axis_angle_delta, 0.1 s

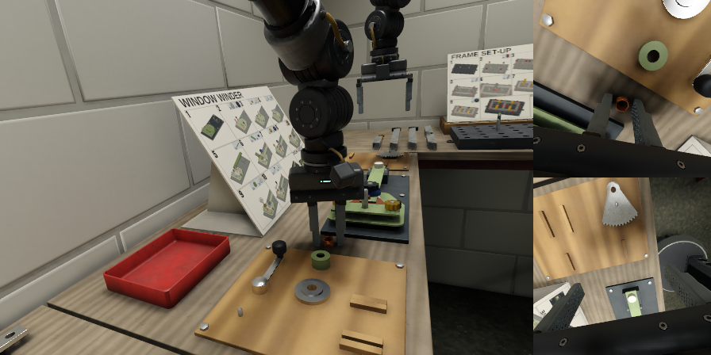R 484 -324 1033, 0 0 -100, -98 -20 0, 110. L 440 142 874, 0 1 -100, 87 49 0, 28. Base. Camera 236 549 1126, 59 -75 -29, -80 -59 -11

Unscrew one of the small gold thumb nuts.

right position: 0.0 0.0 0.0
left position: -0.1 0.0 2.0; rotation: 0.01 0.01 -1.00 1.0; gripper: 3.4
base: 0.0 0.0 0.0
